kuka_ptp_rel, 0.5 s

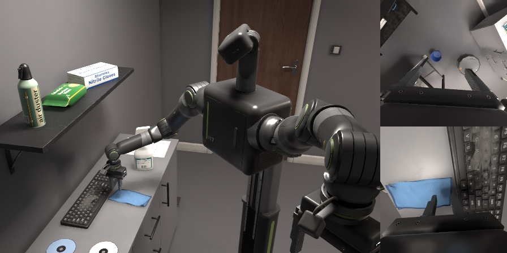R joints -2 44 73 46 -76 -50, 358 -549 856, 0 0 -100, 61 -79 0, 33. L joints -51 146 24 -17 103 139, 471 641 1479, 0 0 -100, 0 -100 0, 110. Torso joints 905. Camera 872 831 1920, -51 -73 -45, -82 57 2

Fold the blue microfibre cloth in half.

R: PTP_REL {A1 0.92, A2 -0.02, A3 -1.15, A4 -0.09, A5 0.22, A6 -3.72}
R: GRIP(33.8)
L: PTP_REL {A1 -0.05, A2 0.01, A3 -0.07, A4 0.03, A5 0.03, A6 -0.02}
